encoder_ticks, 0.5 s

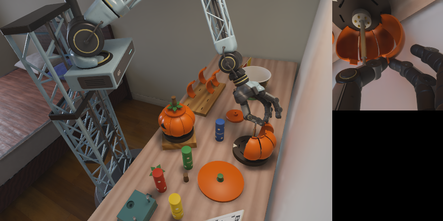R joints -26 58 -31 114 30 -12 -44, 760 -121 177, 46 -44 -77, 84 51 20, 0, tips 0 -11 175, 30 51 178, 0 12 175, -30 50 178. Torso joints 693. Base. Camera 510 -794 818, -17 75 -64, 99 10 -14
1751,2707,1690,3346,2385,1906,1548,0,0,-11,175,30,51,178,0,12,175,-30,50,178,693,0,0,2048

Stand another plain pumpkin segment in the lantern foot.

1756,2713,1694,3342,2383,1902,1549,0,0,-5,173,30,51,179,0,3,172,-30,50,178,693,0,0,2048
